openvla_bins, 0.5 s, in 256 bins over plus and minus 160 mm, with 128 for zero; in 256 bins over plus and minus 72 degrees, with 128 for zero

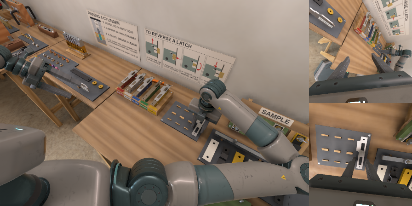R 210 120 750, 1 63 78, 82 43 -36, 37. L -361 -59 684, 71 38 59, 70 -49 -51, 88. Base. Camera 1537, -1 -63 -78

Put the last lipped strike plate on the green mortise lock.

128 129 129 128 128 128 41 128 128 128 128 128 128 175 128 128 128
